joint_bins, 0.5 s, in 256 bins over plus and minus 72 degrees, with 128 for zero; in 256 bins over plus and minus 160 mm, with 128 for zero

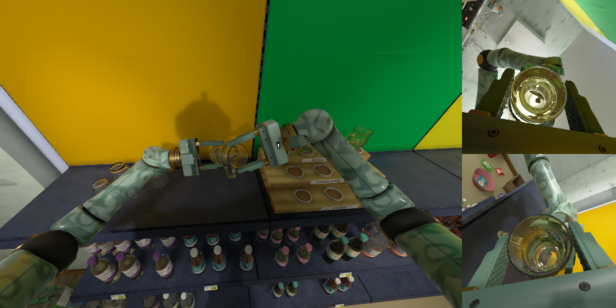R joints 50 33 -35 106 -96 83 -137, 417 -40 251, -6 94 -35, 26 35 90, 68. L joints 48 26 -46 83 -60 64 22, 482 -1 214, -4 -99 10, 47 7 88, 57. Torso joints 647. Base. Camera 99 -5 500, 80 -5 -60, -6 -100 0

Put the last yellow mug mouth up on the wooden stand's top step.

128 128 128 128 128 128 128 135 128 128 128 128 128 128 128 169 128 128 128 128
